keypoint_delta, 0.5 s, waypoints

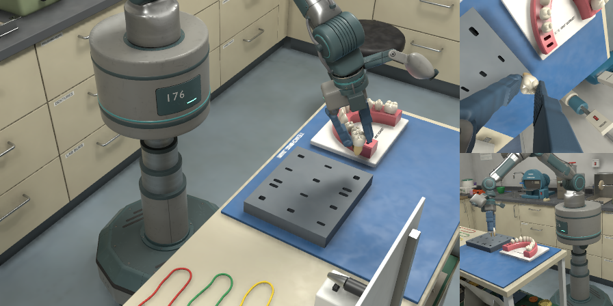R 289 747 1027, 34 94 1, 94 -34 4, 28. Base. Camera 1767, 0 61 79, 100 0 0

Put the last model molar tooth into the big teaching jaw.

R538497553501496526469502567
